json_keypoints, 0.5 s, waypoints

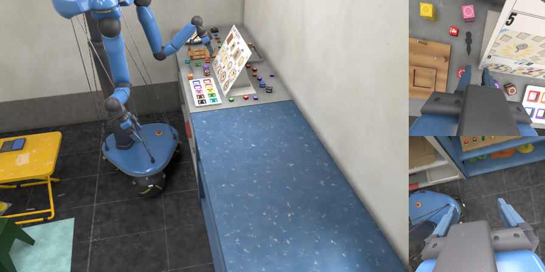R 259 -464 773, 40 16 -90, 38 -93 0, 94. L 461 347 879, 35 16 -92, 39 -92 -1, 27. Base. Camera 972 -1713 1884, -21 74 -63, 97 24 -4
{"right": {"points": [210.1, -483.2, 881.1, 237.2, -410.8, 773.1, 280.1, -516.5, 773.2]}, "left": {"points": [419.4, 328.8, 989.6, 470.6, 325.8, 878.5, 452.1, 369.1, 878.8]}, "base": [0.0, 0.0, 0.000]}

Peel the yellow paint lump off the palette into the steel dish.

{"right": {"points": [210.3, -483.1, 881.3, 237.3, -410.7, 773.3, 280.2, -516.3, 773.4]}, "left": {"points": [462.1, 142.5, 969.3, 508.7, 136.6, 856.4, 490.3, 179.9, 856.3]}}
